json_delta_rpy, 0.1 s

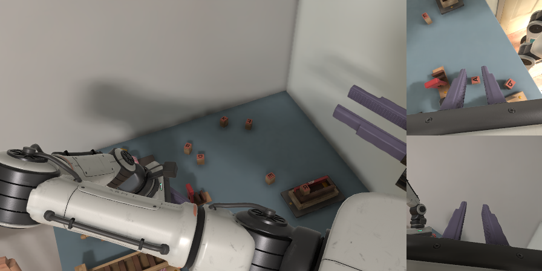R 321 191 458, 25 96 14, 93 -28 23, 32. L 260 445 60, 29 -48 -83, -86 -52 0, 32. Camera -224 171 938, 61 31 -73, 42 -91 -4

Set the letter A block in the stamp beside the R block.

{"right": {"grip": 0.26}, "left": {"position": {"x": 0.0, "y": 0.0, "z": -8.1}, "rotation": {"roll": 0.0, "pitch": 0.0, "yaw": 0.2}}}
